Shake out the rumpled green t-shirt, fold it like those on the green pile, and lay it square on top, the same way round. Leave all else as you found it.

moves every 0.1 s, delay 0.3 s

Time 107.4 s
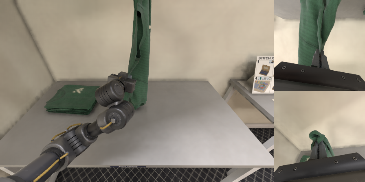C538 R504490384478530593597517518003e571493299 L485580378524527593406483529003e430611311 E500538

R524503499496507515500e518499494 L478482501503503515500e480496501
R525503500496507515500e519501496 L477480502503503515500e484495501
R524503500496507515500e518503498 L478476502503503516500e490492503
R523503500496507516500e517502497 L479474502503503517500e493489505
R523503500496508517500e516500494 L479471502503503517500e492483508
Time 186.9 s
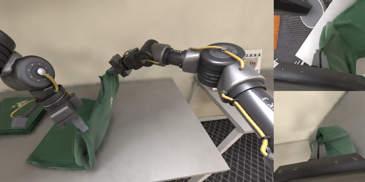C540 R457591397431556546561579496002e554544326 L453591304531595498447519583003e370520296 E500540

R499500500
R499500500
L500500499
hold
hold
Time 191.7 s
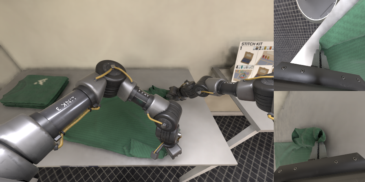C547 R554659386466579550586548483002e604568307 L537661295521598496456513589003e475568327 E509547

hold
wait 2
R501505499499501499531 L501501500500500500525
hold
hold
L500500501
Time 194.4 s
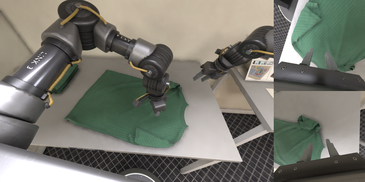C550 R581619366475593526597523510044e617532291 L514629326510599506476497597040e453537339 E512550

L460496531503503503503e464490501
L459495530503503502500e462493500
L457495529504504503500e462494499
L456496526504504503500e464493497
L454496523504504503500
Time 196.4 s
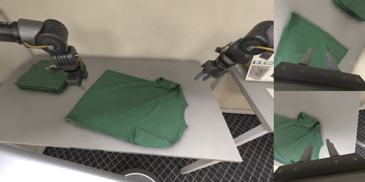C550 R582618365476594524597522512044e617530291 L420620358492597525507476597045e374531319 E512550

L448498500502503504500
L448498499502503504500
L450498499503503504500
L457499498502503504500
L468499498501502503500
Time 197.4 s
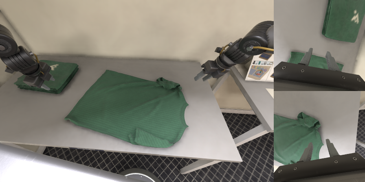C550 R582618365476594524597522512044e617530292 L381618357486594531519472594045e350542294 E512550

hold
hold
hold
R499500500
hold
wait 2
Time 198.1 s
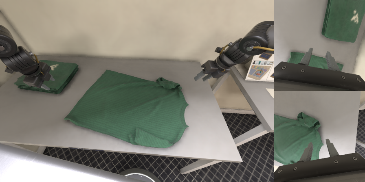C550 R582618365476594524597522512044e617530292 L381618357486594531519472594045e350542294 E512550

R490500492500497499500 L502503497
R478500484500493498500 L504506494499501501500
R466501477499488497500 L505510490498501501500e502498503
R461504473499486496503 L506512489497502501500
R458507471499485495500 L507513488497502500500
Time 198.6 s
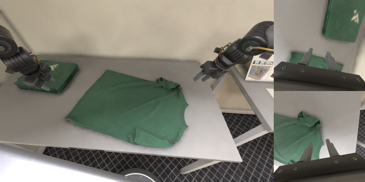C550 R577618362476594523596521516044e616529291 L381620356485594530519473594045e350542294 E512550

R458507471499485495500 L508513488496502500500
R458506471499485496495 L508512488497502500500
R458506470499485496500 L508512489497502501503
R458508470500485496500 L508513488497501501500
R459510472500485496500e472496514 L508513488497501501500
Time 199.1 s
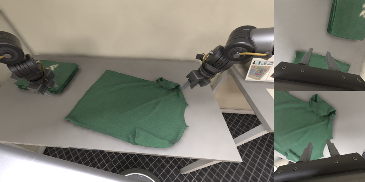C550 R557621349478596516591514540047e610527295 L385626351485595526522478595045e352542296 E512550

R459511473499485496500 L507514487497501500496
R458511473499484496500 L507514487497502500495
R458512473499485496500 L506513488496502500500
R458513472499485496497 L507512488496502501500
R459514473499485497500 L508512489497502501500
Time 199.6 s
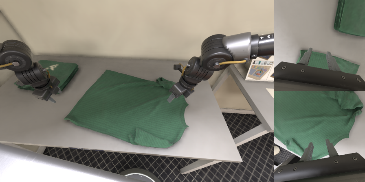C550 R536626335482598510578508562042e596525303 L389632344484596521525483595043e353543299 E512550

R458515473499485498496 L508513488497502501500
R459517474500486499500 L507513488497501501500e506500509
R459519474500487499500 L507513488497501500500e507500509
R461522476500487499500 L507513489497502500500
R462522478499487499500e457516507 L507512489497502500500
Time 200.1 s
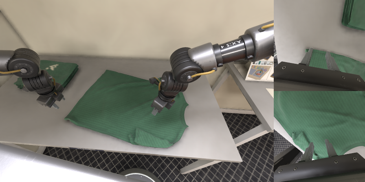C550 R515633321485599505560505580038e576529310 L392639339483597516528489595043e356544303 E512550

R468518482499489500503e464513504 L506510491497501501500
R476514486500491500500 L504507492498501501500e503506505
R487508491 L503504495
R496502496500498500495
hold
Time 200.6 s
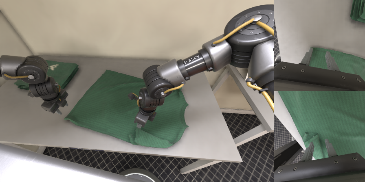C550 R498643311486599501543505590041e557536313 L395645334483598512530494595043e359546307 E512550

hold
R500500501
hold
R500500500
hold
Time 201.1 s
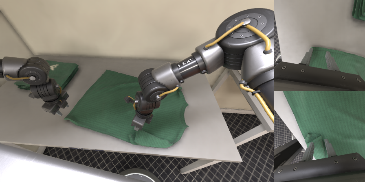C550 R497643311486599501541505591036e556537313 L395645333483598512531494595043e359546307 E512550

hold
R502504498501500499500 L503504497499500500500
R503508495501501497503 L506509494498500499500
R504512493501501496500e494514502 L508513491497500499500
R505514494501501495500e495519503 L508515490496500500500e507510508
R504516496501501496495e495521502 L507518491496500500500e505515509
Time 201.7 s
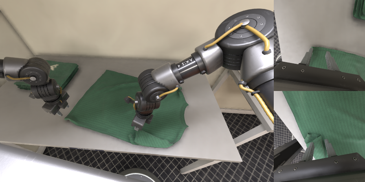C550 R497644310487599502541504591036e555537313 L396646333483598511531495595043e359547307 E512550

R502517499501501497500e496523502 L505520494497499500500
R500517499e500526502 L503521497
R500516499500500499506 L502520499e503514504
R501514500 L501518499e500515501
R501511500 L501514500e500515499
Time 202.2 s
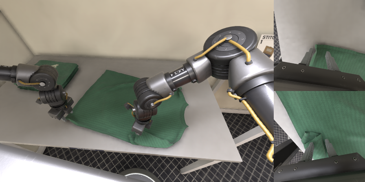C550 R499652308494600503543500590034e553548314 L399655329483598505530500595043e363553312 E512550

R500506499 L500508500e500509499
Le500503500
hold
hold
hold
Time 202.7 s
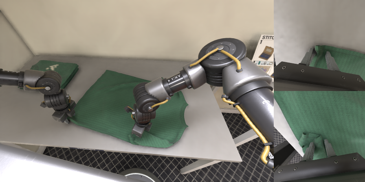C549 R499657308494600503543500590034e552553315 L399660329483598506530499595043e363558313 E512550

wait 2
L500504500498501500500
hold
R500500502
L500504500499500500500
hold
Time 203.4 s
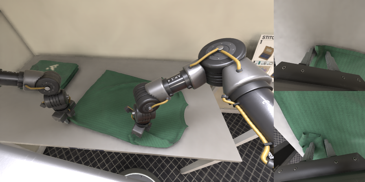C549 R499657308494600503543500590034e552553315 L399660329484598506530499595043e363558312 E512550

hold
hold
R500504502e502508500
R500506502500500500493e503513500 L500504500499500500491
R500506502
hold
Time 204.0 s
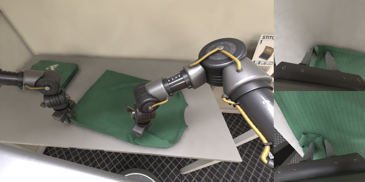C549 R499658309494600503543500590034e553554315 L400660329484598506530499595043e362558312 E512550

R500501501500500500504
L499504498498500500497
R500500500500500500490 L499504498498500500490
R500500500500500500490
hold
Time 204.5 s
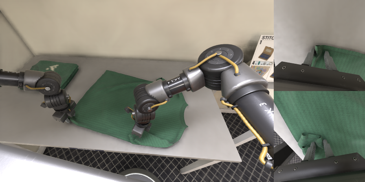C550 R499660309494600503543500590027e553557315 L400661329484598507530498595032e362558312 E512550

R499500501500500500503
R500500501500500500494 L498504497499500501490
R500500500500500500490 L498504497499500501490
hold
R499500500500500500503
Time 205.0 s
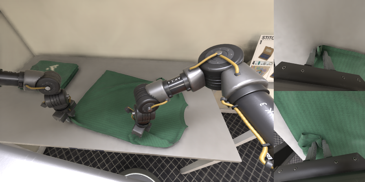C550 R499660309494600503543500590020e554557315 L400661330484599506530499595018e362558312 E512550

R499500501500500500497 L498504498498500500492
L498504498498500500492
hold
R500501500
R500501500500500500495
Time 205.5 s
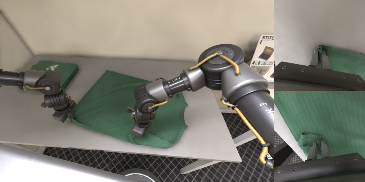C550 R499660309494600503543500590007e554557315 L400661329484599506530499595007e362558312 E512550

hold
hold
L498503498
hold
hold
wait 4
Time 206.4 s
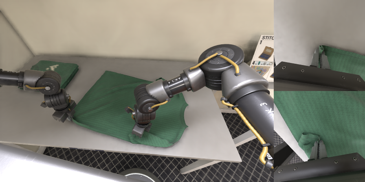C550 R499660309494600503543500590003e554557315 L400661329484599506530499595007e362558312 E512550

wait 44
R499499501
R500493503 L499497500
R500486505 L499490502
R502479507 L501482506500500501495
R502477506 L503478507
R503479506 L503479507
R502484505 L502484505
R501491504 L501491503
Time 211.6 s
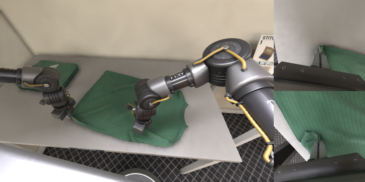C550 R500652311494600503543500590003e556551315 L400655331484598505530500595003e363555312 E512550

R500497501 L500497501
hold
hold
hold
hold
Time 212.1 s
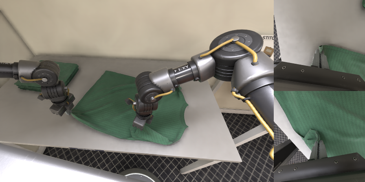C550 R500648312494600503543500590003e557548314 L401651332483598505530500595003e363553312 E512550

hold
hold
R500500499
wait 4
R502486501500504500500 L502496507499500500500
R503472502500508500500 L504491514497500500500
R504463505500511500500 L507487520496500500500
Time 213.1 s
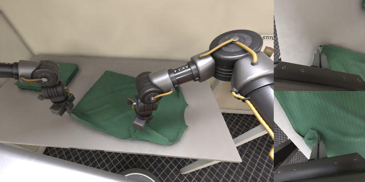C550 R500648312494600503543500590003e557548314 L401651332483598505530500595003e363553312 E512550

R505465507500512500500 L508487522496500500500
R507469511500512500500 L508490523496500500500
R507475514500513500500 L507494523496500500500
R508485517499513499500 L508497522496500500500
R510493520499513499500e507494498 L509499521496499500500
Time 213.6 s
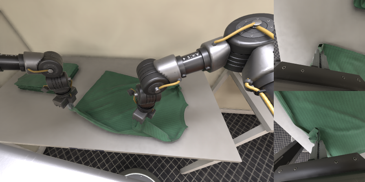C550 R502633315494600505558500581003e561537313 L404646342484599499530506595003e368550317 E512550

R513500526500513500500e509499499 L509502521496499500500e521497516
R516504533501513500500 L509505521495500500500e525495518
R518507539501513500500 L508506522496500500500e527494518
R518509540500513500500 L508508521496500500500e524499516
R516511538500513500500 L506508519496499500500e522503514
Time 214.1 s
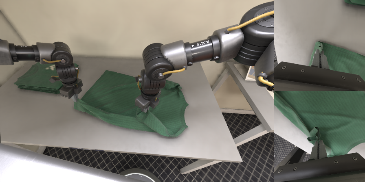C550 R507628325496600505573500568003e564533312 L407645351484598492529512595003e376549323 E512550

R514515534501513500500 L505509516496499500500
R512524530501513500500 L504511515496500500500
R511531528501513500500 L505512514496500500500
R510540526500513500500 L505515513495500500500
R509543523501513500500 L504515512496500500500
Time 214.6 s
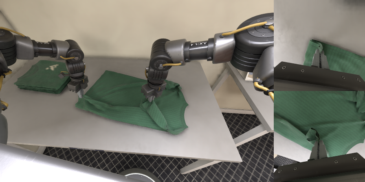C550 R516636345497600506588500548003e567541314 L411650361484597484528520594003e390550332 E512550

R507538516501510500500 L503513508497500500500
R504527510501507500500 L502508504498500500500
R502513504 L501503502
hold
hold
